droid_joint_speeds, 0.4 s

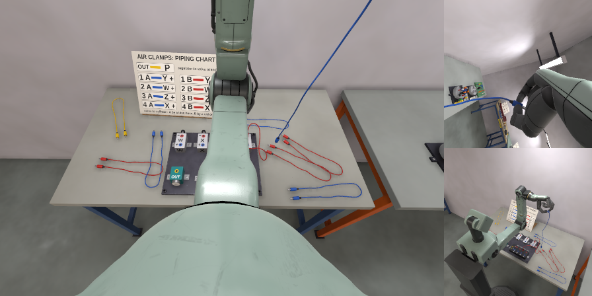R joints 3 74 111 -89 -101 -44, 477 -264 705, -38 -69 -61, 49 -72 50, 0, tips 22 42 128, 25 68 131, 8 54 76, -13 52 68. Torso joints 673. Base. Head 0 56. Camera 101 0 782, 56 0 -83, 0 -100 0

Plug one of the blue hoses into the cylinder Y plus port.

[-0.01, 0.24, -0.18, -0.02, 0.00, -0.06, 1.00, 0.000, 0.000, 0.000, 0.000, 0.000, 0.000, 0.000, 0.000, 0.000, 0.000, 0.000, 0.000, 0.000, 0.000, 0.000, 0.000, 0.00, 0.00]
